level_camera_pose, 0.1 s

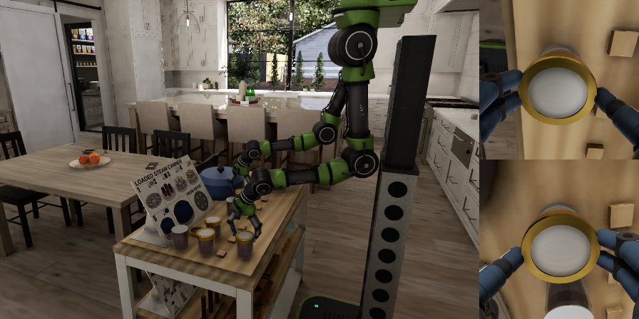R 9 615 1459, 2 100 -1, 91 -3 -42, 64, tips 0 -40 145, 12 41 146, -12 41 147. L 19 615 1033, 2 100 -1, -91 3 41, 64, tips 0 40 145, 12 -41 147, -12 -41 146. Base. Camera 1516, 0 29 96, 100 0 0
R502654615502600499591497458064t500500500i500500500m500500500 L505654508502600499409503541064t500500500i500500500m500500500 B500500500

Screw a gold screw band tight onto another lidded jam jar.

R503655615502600498563497423050t500530492i500474495m500474495 L505655508502600498440503580050t500469492i500526495m500526495
